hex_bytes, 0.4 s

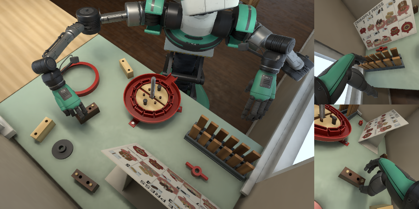R -275 803 422, 0 100 1, 67 0 -74, 48, tips 15 15 124, 24 79 125, 6 78 125, -10 40 66, -21 39 59. L 360 655 390, -1 100 0, 26 0 97, 96, tips 15 12 123, 21 -106 124, 4 -106 125, -13 -107 122, -28 -104 102. Base. Camera 895, 5 87 49, 100 -6 0

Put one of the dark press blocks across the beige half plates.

7FD7F88648008008007F3800800800800800800800800800800800800800800800800800800800800800000800800800800800800800800800800800800800800800800800800
